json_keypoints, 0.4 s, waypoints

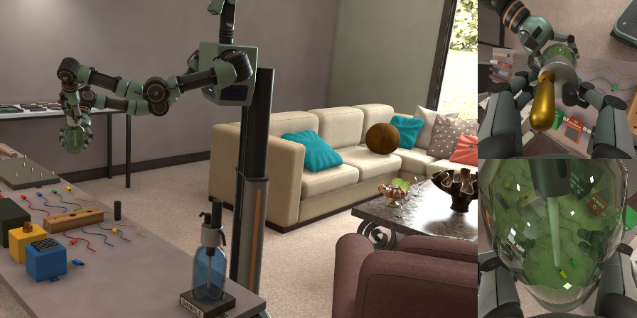R 678 -59 234, 24 66 -71, 97 -21 13, 66, tips 0 -44 144, 12 38 146, -12 41 146. L 680 5 368, -2 -59 -81, -48 72 -51, 44, tips 0 32 144, 12 -32 146, -12 -26 146. Base. Camera 637 1938 720, -32 -91 -26, -95 31 7
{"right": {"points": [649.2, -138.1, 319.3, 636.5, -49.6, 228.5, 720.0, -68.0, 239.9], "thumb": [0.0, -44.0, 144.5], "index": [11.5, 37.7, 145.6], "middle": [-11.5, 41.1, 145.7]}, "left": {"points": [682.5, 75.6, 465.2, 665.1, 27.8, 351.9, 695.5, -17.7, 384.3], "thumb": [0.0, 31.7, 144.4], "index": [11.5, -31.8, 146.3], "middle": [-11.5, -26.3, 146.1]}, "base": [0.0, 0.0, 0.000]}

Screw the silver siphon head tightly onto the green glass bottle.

{"right": {"points": [654.9, -139.0, 322.1, 642.2, -53.0, 232.0, 712.1, -65.4, 238.5], "thumb": [0.0, -13.0, 139.5], "index": [11.5, 9.1, 139.4], "middle": [-11.5, 11.9, 139.2]}, "left": {"points": [681.6, 76.6, 466.2, 681.7, 26.1, 354.6, 675.5, -13.2, 383.2], "thumb": [0.0, -0.2, 132.5], "index": [11.5, -1.3, 136.4], "middle": [-11.5, 0.0, 136.2]}, "base": [-0.2, -0.3, -0.001]}
